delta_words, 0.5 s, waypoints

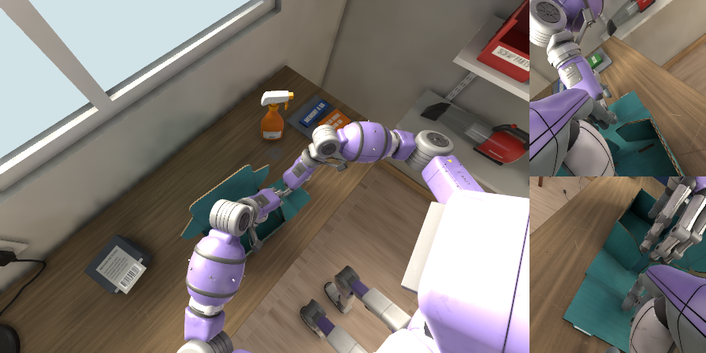R 121 770 296, 8 99 6, -80 10 -59, 31, tips 16 15 107, 16 78 107, 6 43 75, -10 40 67. L 18 704 187, 0 100 0, -72 -1 -70, 96, tips 15 12 123, 21 -104 125, 4 -106 126, -13 -107 122. Base. Camera 1577, 1 92 40, 100 -1 0

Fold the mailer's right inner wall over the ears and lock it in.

R down 12 tipaway 1 tipright 1 open 1t500500500i500500500m500499500r500500500 L left 10 down 49 near 9 tipaway 0t500500500i500499499m500500500r500500500
